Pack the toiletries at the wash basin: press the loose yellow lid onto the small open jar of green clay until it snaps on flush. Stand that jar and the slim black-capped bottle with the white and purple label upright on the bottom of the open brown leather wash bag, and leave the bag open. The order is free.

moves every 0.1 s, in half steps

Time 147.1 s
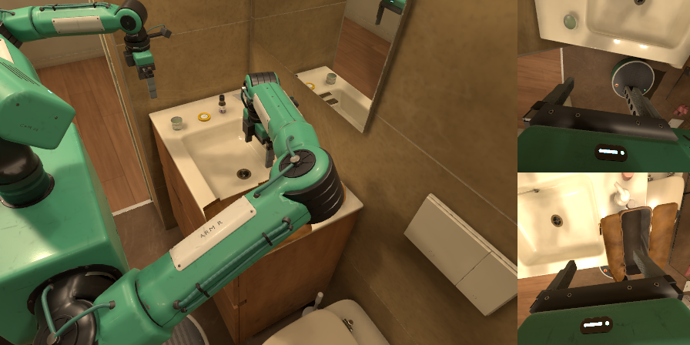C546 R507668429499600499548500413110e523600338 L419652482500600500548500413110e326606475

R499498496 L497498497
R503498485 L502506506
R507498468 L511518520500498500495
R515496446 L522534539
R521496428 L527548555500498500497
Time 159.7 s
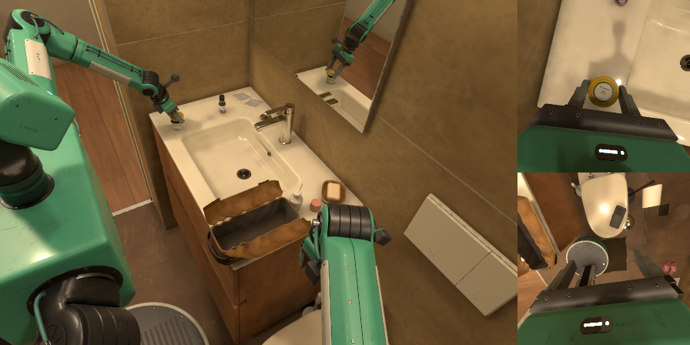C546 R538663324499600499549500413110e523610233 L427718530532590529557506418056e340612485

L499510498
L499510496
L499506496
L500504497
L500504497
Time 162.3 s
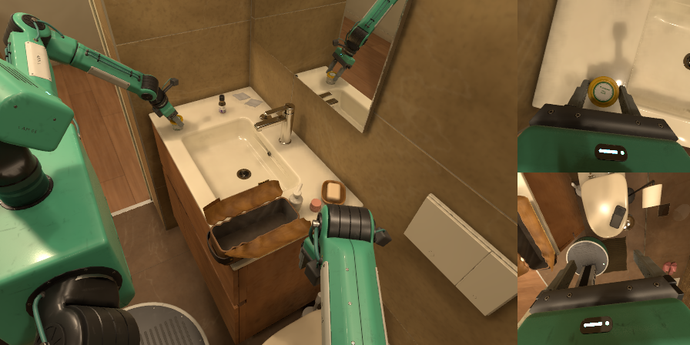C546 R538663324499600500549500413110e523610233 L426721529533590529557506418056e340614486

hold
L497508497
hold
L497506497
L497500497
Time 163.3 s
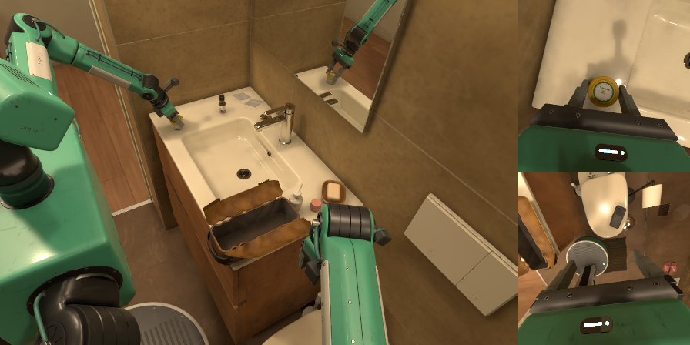C546 R538663324499600499549500413110e523610233 L426721529532590529557506418056e340614486

L499506498
L497504500
L499506498
hold
L499504498
hold
L499508498
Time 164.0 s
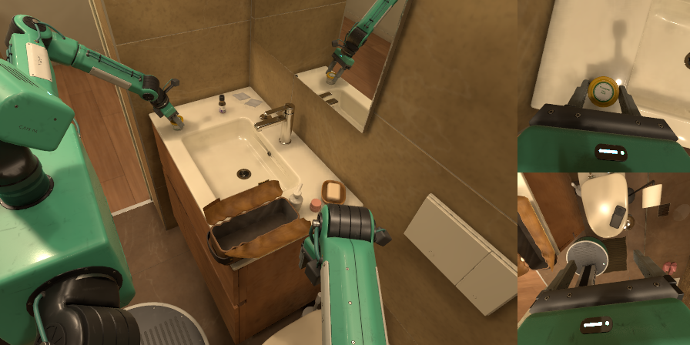C546 R538663324499600500549500413110e523610233 L426722529532590529557506418056e340615486

L497516500
L496522498
L496528498
L496532498
hold
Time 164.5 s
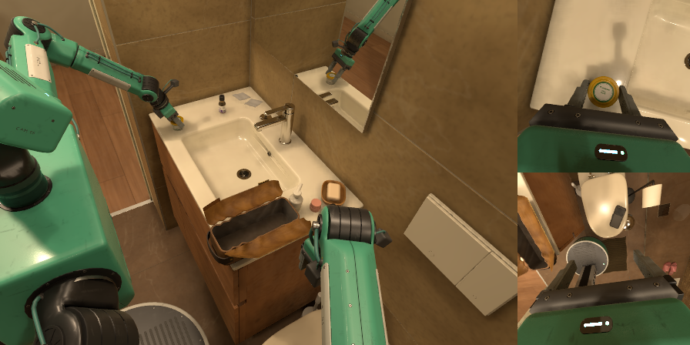C546 R538663323499600500549500413110e523610233 L426723529533590530557506418056e339617486

hold
L496514498
L496496498
L496474498
L499452498
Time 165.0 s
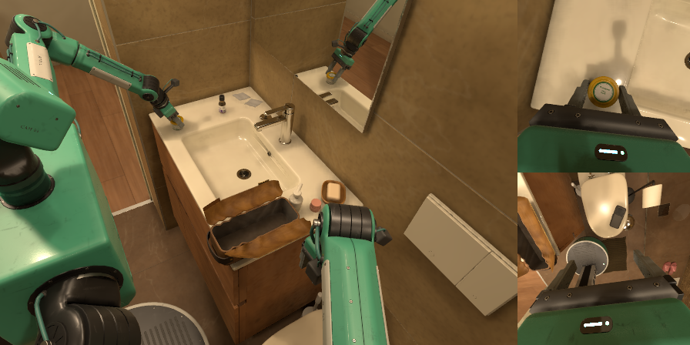C546 R538664325499600499549500413110e523610233 L426721529532590528557505418056e340614486

L499448496e509456492
L498462494e508468494
L500480497e503486497
hold
hold
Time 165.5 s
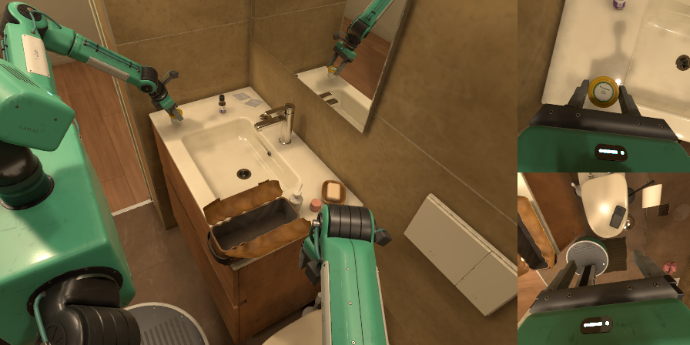C546 R538663324499600500549500413110e523610233 L426714529532590529557506418056e341606484

hold
L497496497
L497496497
Le496512501
Le484526500
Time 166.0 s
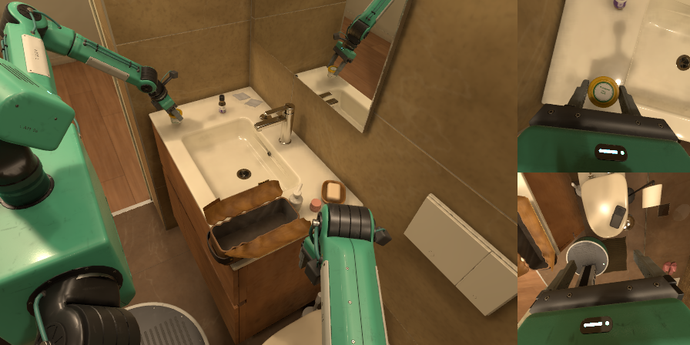C546 R538663324499600500549500413110e523610233 L426714529532590529557506418056e341607484

Le479534499
Le479534499
Le482534500
Le482534500
L502498490500502500500
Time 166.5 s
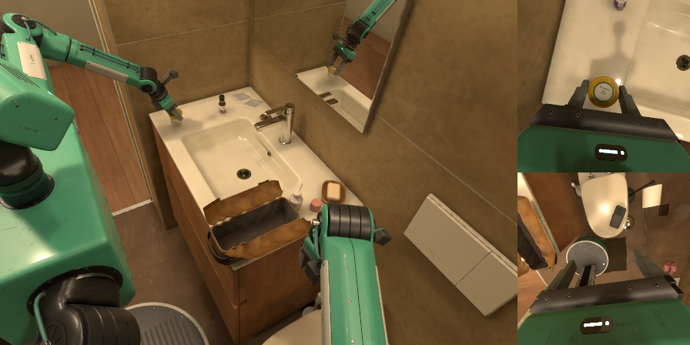C546 R538663324499600499549500413110e523610233 L426714529532590529557506418056e335614483

L512494474500508500500e492514499
L524488454500514500500
L538480433500522500500
L545476416500528500500
L552476406502532499500
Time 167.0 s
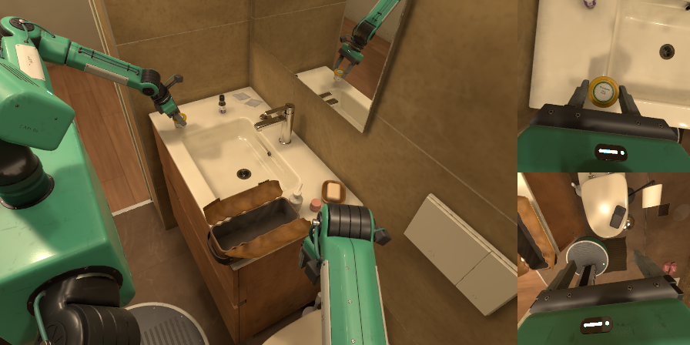C546 R538663324499600499549500413110e523610233 L433711516536590523544506410056e334616483

L554476402502534499500
L555474400500534500500
L554474402497534500500
L554476402499534498500
L552476400499534498500
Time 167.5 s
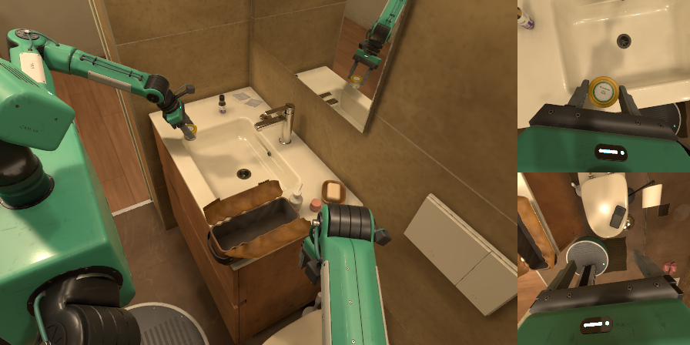C546 R538663324499600499549500413110e523610233 L448705491542590511515506401056e336627486

L554478399500532500500
L552478400500532500500
L551480398500534500500
L553480397500534500500
L551482396499534498500
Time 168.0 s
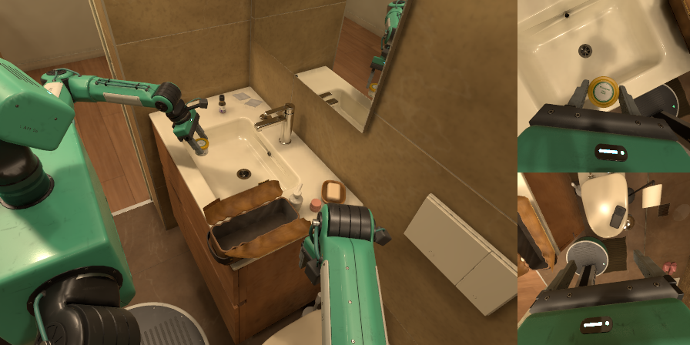C546 R538663324499600499549500413110e523610233 L461699465544590499485506401056e348661488

L550484397499534498500
L549484395500534500500
L549486395500534500500
L547486397500534500500e615548491
L547488397500534500500e616532490
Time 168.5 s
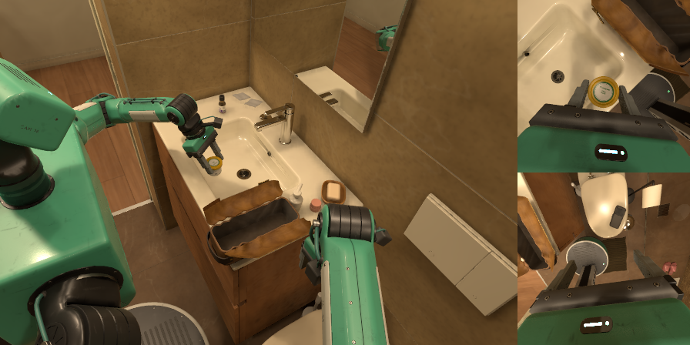C546 R538663324499600499549500413110e523610233 L475696438541590485455506411056e376680487

L545488398500534500500
L544490396499534498500
L544492396499534498500
L544494396500532500500
L543494398500532500500
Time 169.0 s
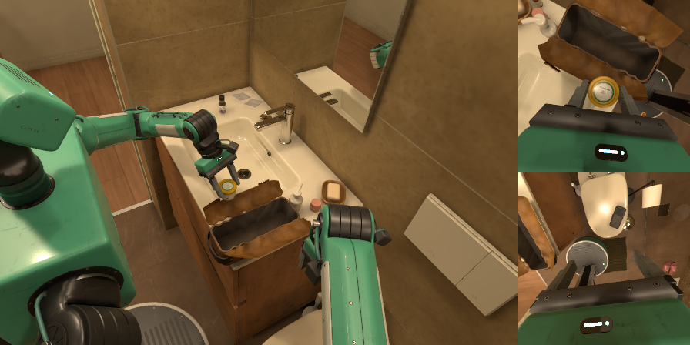C546 R538663324499600499549500413110e523610233 L487694411535590473431506428056e406687480

L540494400499532498500
L534496410499530498500
L529496425502526499500
L519496448502518499500
L511496470499510498500
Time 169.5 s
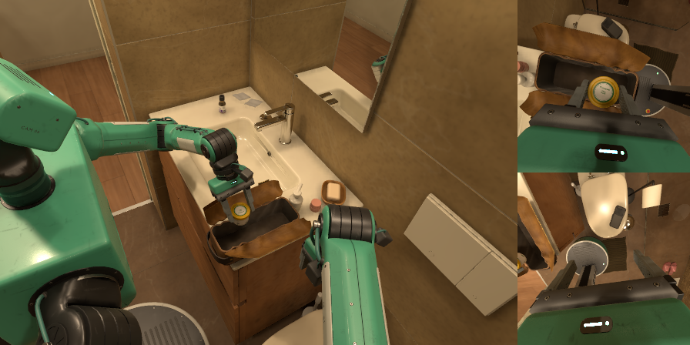C546 R538664324499600500549500413110e523610233 L496693390528590466415507447056e428689469

L503498485
hold
L497498500500500500500
hold
hold
hold
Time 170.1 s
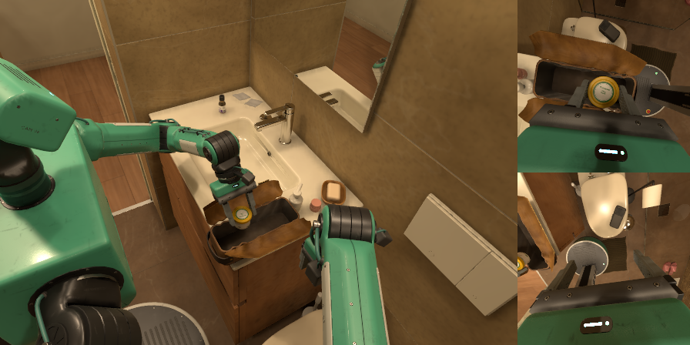C546 R538663324499600500549500413110e523610233 L497693387527589465414506449056e429689468

hold
L497498503
L495498504
hold
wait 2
L494518505500498500500
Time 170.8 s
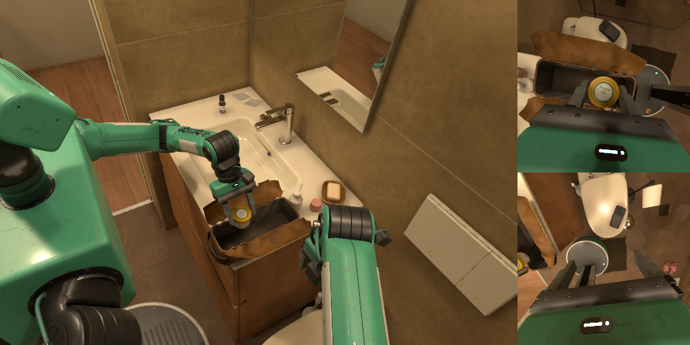C546 R538663324499600500549500413110e523610233 L497693388528589465414506449056e429689468

L491540508
L489566506500498500500
L493582504
L497586503
L498578501
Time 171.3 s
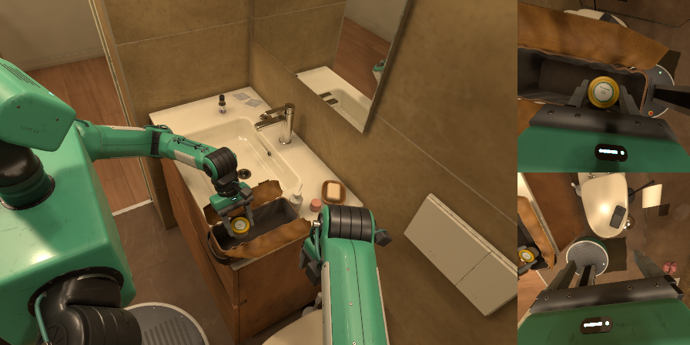C546 R538663324499600500549500413110e523610233 L496711389528590465415506448056e420696468

L498560501
L496542501
L496526501
L497518500
L498510501
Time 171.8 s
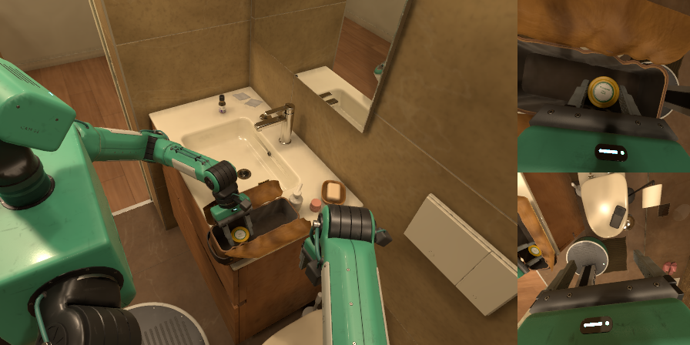C546 R538663324499600500549500413110e523610233 L495721389528589465415507448056e415700467

hold
hold
L498508501501500502518
hold
L499506498
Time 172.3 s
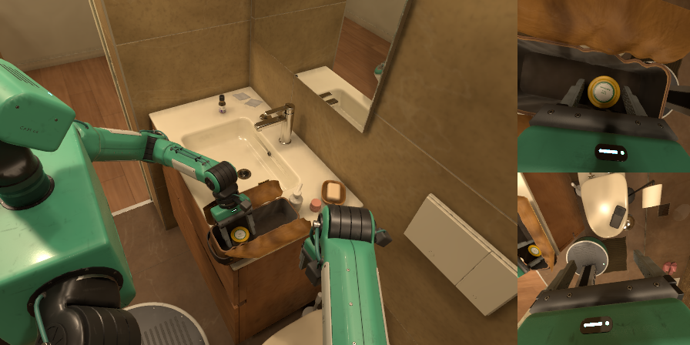C546 R538664324499600500549500413110e523610233 L496722389528589465415506448074e414700467

hold
L496494498
L497476500
L498452501
L500424503
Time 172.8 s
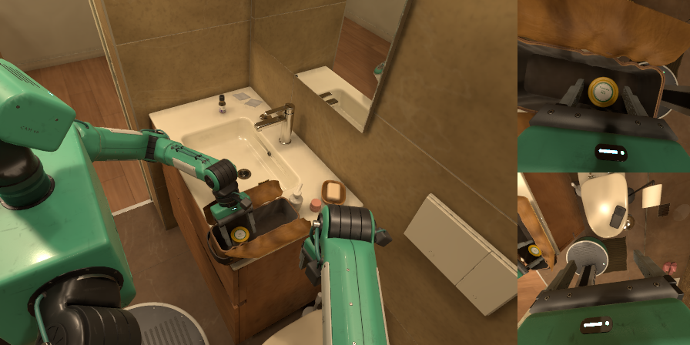C546 R538663324499600500549500413110e523610233 L496718389528590465415506448074e416698467

L497408505
L494404521500496500500
L490414542500488503500
L488440564499478506500
L485466580498468507500e464484529
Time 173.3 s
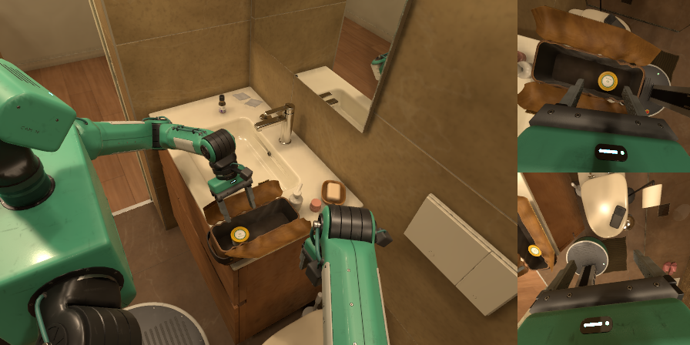C546 R538664324499600500549500413110e523610233 L495697397529590468420505441074e421689473

L482486595496464508500
L481496603498462510500
L482500608499462508500
L482502608499462508500
L481502606499462508500
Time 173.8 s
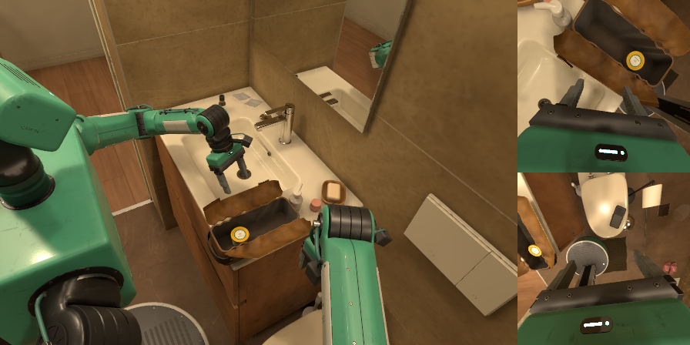C546 R538663324499600500549500413110e523610233 L491695424531592476444498417074e404685482

L481500606499462508497
L481500606498462510500
L481500606498462510500
L481500606499462508500
L481500606500462510500
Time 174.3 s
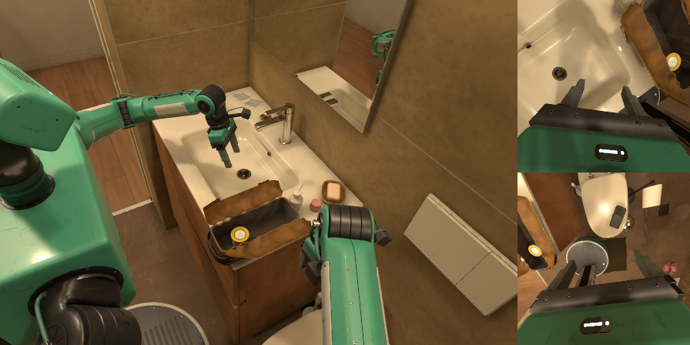C546 R538663324499600500549500413110e523610233 L486696452530594485476492403071e389679487

L481500606500462510500
L480500605499462508500
L480500605499462508500
L480500605499462508500
L480498605499462508500
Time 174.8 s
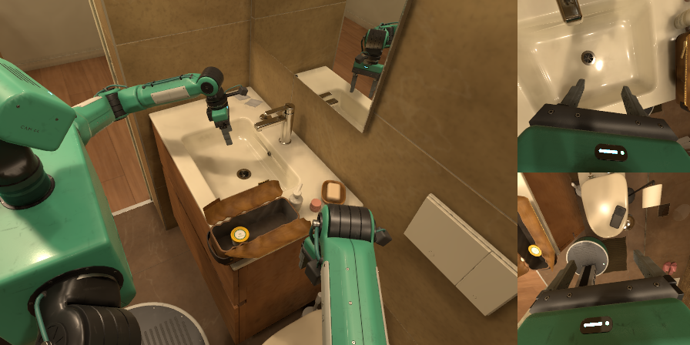C546 R538663324499600500549500413110e523610233 L482696480525597494511491401071e381673490

L480498605499462508500
L480500605498462510500
L480500602498464510500
L480500602499464508500
L480500602500462510500
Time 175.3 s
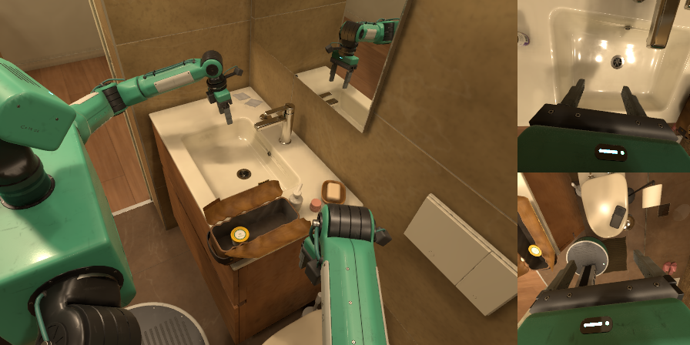C546 R538663324499600500549500413110e523610233 L477697508518598499544491411071e380670492

L480498602500462510500
L482498601500462510497
L480498602500462510500
L480498602499462508500
L482498601499464508500
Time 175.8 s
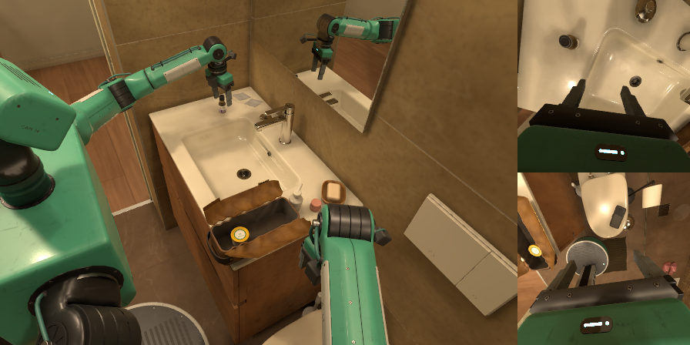C546 R538663324499600500549500413110e523610233 L472697535509600502573495431068e388666493

L482500598500464510500
L486506587502468509500
L490512573502474506500
L497518549503484503500
L500518526501494502500
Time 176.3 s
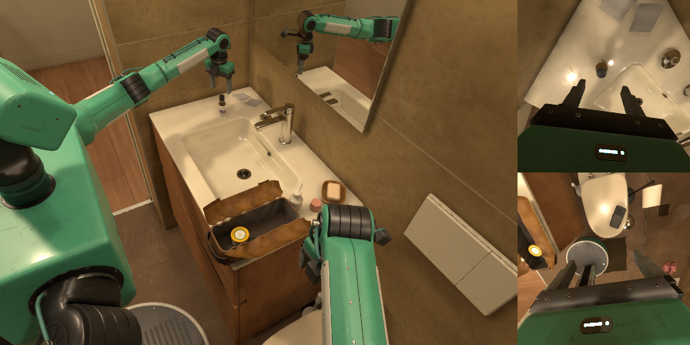C546 R538663324499600499549500413110e523610233 L469700556502600502587499452068e401660493

L502512509
L501504502
L500500500
hold
hold
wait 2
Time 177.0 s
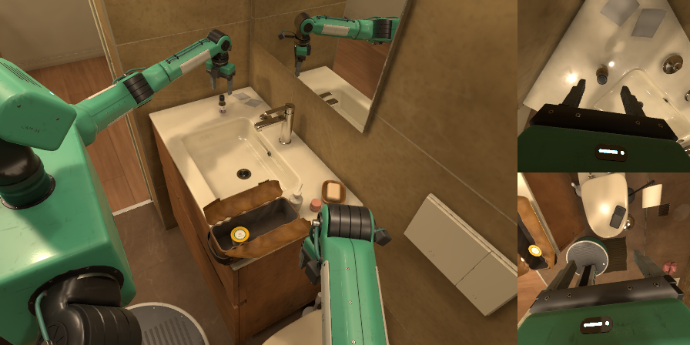C546 R538663324499600500549500413110e523610233 L469702559501600503588500452068e403660492

hold
L499496496
L501496494
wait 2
L497498497
L497500497500500500493
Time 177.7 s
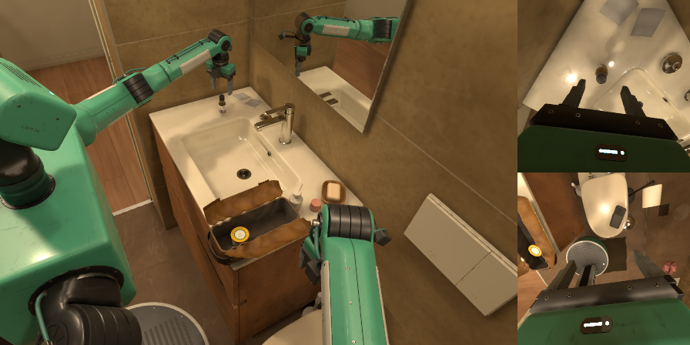C546 R538663324499600499549500413110e523610233 L470702558502600503588500452068e403660492

L496512501
L494528505500500500488
L495542507
L497548505500500500496
L497542503
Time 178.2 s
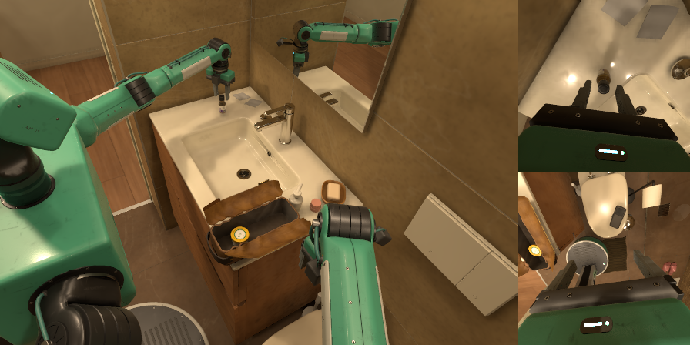C546 R538663324499600499549500413110e523610233 L469712560501600503588500452046e404663491

L499528498
L499514496
hold
L499498498
L499496498502500499460
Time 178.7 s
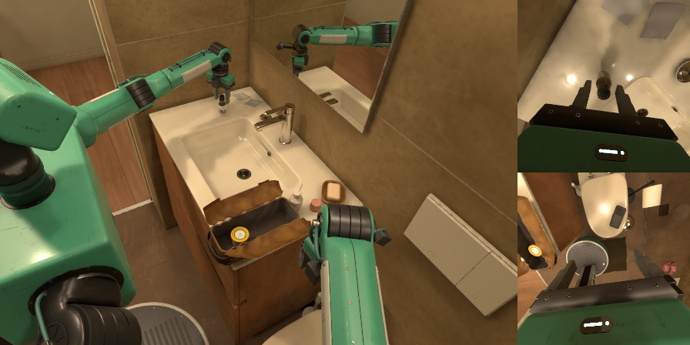C546 R538663324499600500549500413110e523610233 L469715560501600503588500452045e404664491

L499496498502500499460
L497496497500500500466
hold
hold
L499498498
hold
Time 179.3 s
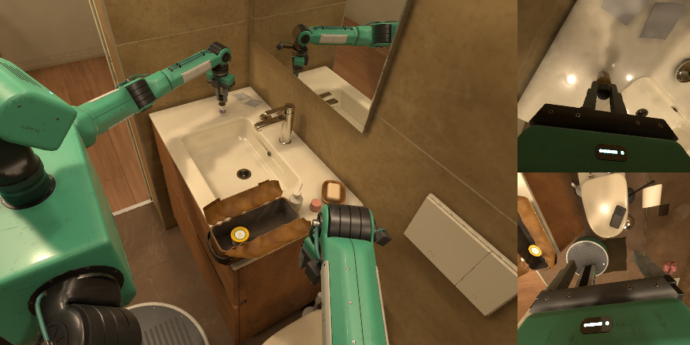C546 R538663324499600500549500413110e523610233 L469715560502600503588500452023e404664491

hold
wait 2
L497476497500502500500
L499450496500504500500
L501422492502508499500e498470510
L502406480500512500500e495466509
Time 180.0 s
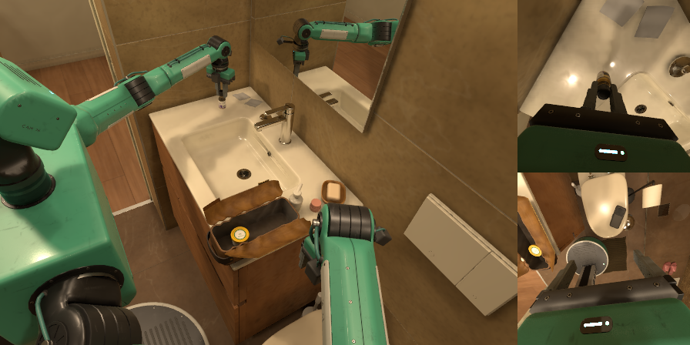C546 R538663324499600499549500413110e523610233 L469706560502600503586500450023e403661492

L507402461500514500500e489472509
L516412438500516500500
L524436418500516500500
L528460402498514501500
L532480394498512501500e489512499
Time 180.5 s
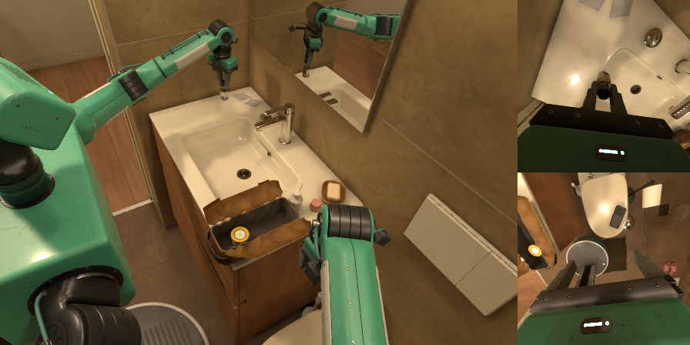C546 R538663324499600499549500413110e523610233 L474687543502600504579501439023e398659493

L532490391500512500500e483496504
L532494391499512498500e484486506
L532496388499512498500e494482505
L532498388497512500500e507490502
L534498390498512501500e516490500
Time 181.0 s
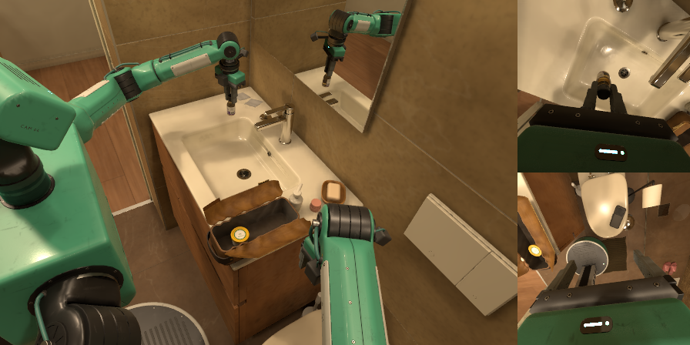C546 R538663324499600499549500413110e523610233 L483686514502600503572501430023e394657495

L535498391500512500500e523488499
L534498390499512498500e526482500
L532496388499510498500e533492496
L534496390500510500500e542490494
L534498390500512500500e551488492
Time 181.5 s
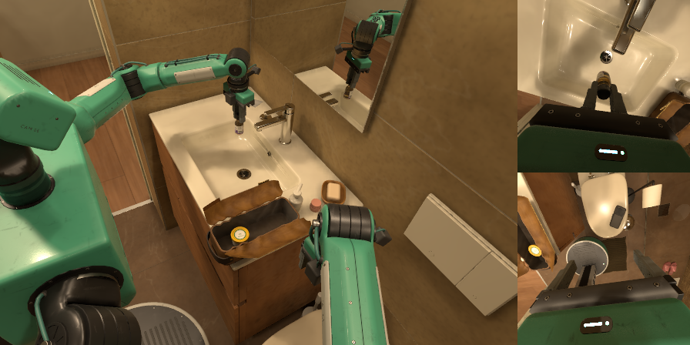C546 R538663324499600499549500413110e523610233 L492686486503600503564501423023e401654494

L533496392500512500500e554490490
L532496391499512498500e554482490
L532496391499512498500e558484486
L532496391500512500500e566496479
L532496391500512500500e571492476
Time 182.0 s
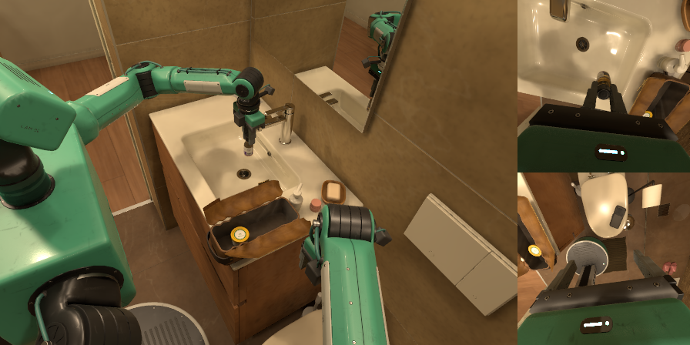C546 R538663324499600500549500413110e523610233 L500685457503600502555500417023e415650491

L532496391500512500500e574478473
L532496391500512500500e573486469
L530496392500512500500e575500462
L530496392500512500500e580496455
L532496394499512498500e577472455
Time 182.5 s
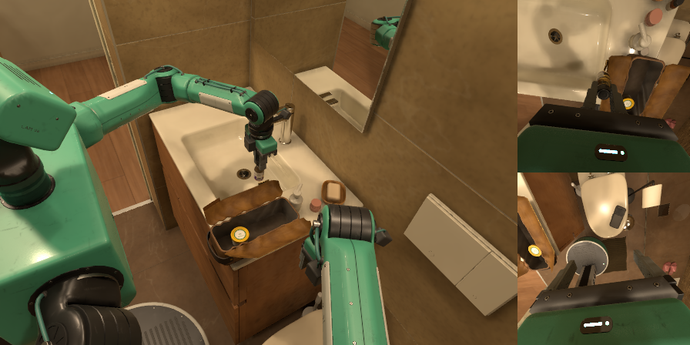C546 R538664324499600500549500413110e523610233 L509685428503600502546501411023e435647482

L532496394499512498500e573470453
L527496403499510498500
L522498417500508500500
L516496440500506500500
L508498462500506500500
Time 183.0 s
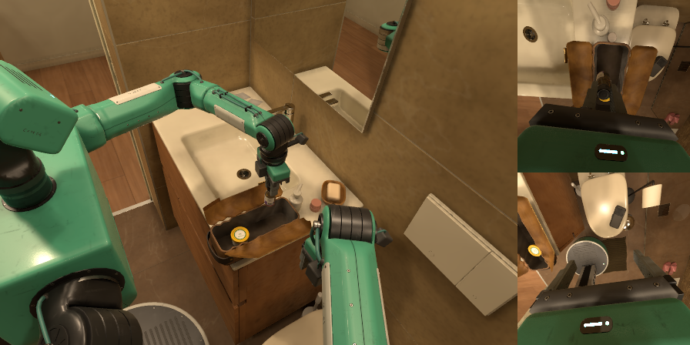C546 R538663324499600500549500413110e523611233 L517684405503600502538501407023e451643470

L503498482
L499498493
hold
L497498500
hold
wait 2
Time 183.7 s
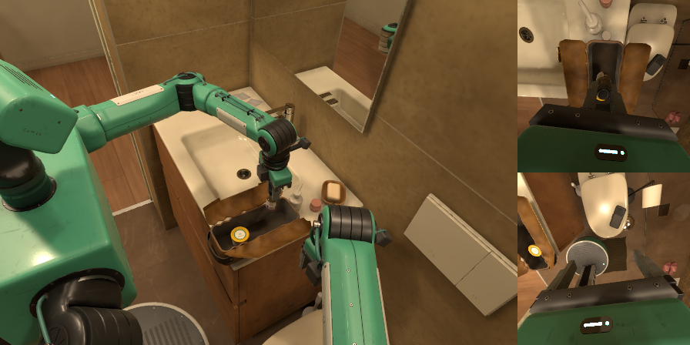C546 R538664324499600500549500413110e523611233 L517684402503600502536501407023e453643468

hold
L497498503
L495498504
L495498504
hold
hold
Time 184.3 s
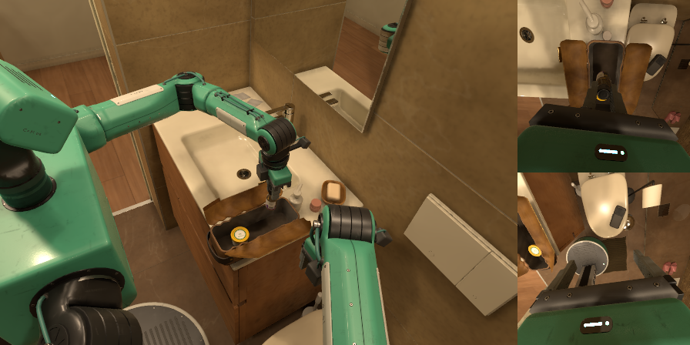C546 R538663324499600500549500413110e523611233 L517684403503600502537501407023e453643468

L498520501
L500542500
L500568500
L499580498
L497586500e493544495
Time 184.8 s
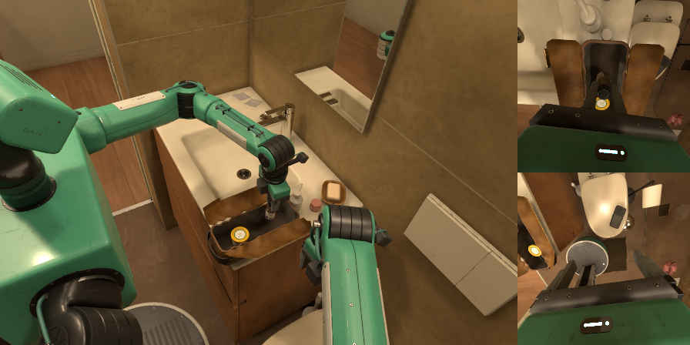C546 R538664324499600500549500413110e523611233 L518700402503600502537501407023e452651468

L498578501e493538495
L498560501499500498500e493528498
L496544501
L496526501
L498518501
